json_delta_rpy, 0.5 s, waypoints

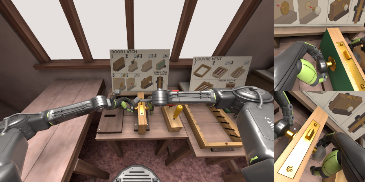R 458 -91 90, -9 -4 -100, 100 1 -9, 58, tips 15 12 124, 25 84 125, 6 86 125, -10 40 66, -21 39 60. L 468 35 89, -14 -71 -69, -98 -2 21, 39, tips 15 -19 124, 24 -72 125, 7 -73 125, -10 -43 56, -22 -42 51. Base. Head 0 43. Camera 106 1 592, 72 0 -69, 0 -100 0

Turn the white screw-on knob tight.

{"right": {"position": {"x": 28.3, "y": 0.2, "z": 10.0}, "rotation": {"roll": -0.1, "pitch": 0.5, "yaw": 0.0}, "grip": 0.58, "thumb": {"thumb_x": -0.1, "thumb_y": -0.1, "thumb_z": 0.0}, "index": {"index_x": -1.0, "index_y": -2.1, "index_z": 0.0}, "middle": {"middle_x": 0.0, "middle_y": -4.2, "middle_z": 0.0}, "ring": {"ring_x": -0.1, "ring_y": 0.0, "ring_z": -0.2}, "little": {"little_x": 0.3, "little_y": 0.0, "little_z": 0.0}}, "left": {"position": {"x": -0.6, "y": -0.3, "z": -1.0}, "rotation": {"roll": 0.0, "pitch": -0.1, "yaw": 0.6}, "grip": 0.25, "thumb": {"thumb_x": 4.6, "thumb_y": -28.7, "thumb_z": -7.9}, "index": {"index_x": -2.8, "index_y": 15.4, "index_z": -4.1}, "middle": {"middle_x": -0.2, "middle_y": 14.7, "middle_z": -4.5}, "ring": {"ring_x": -0.1, "ring_y": -0.2, "ring_z": -0.2}, "little": {"little_x": 0.3, "little_y": 0.0, "little_z": -0.1}}}
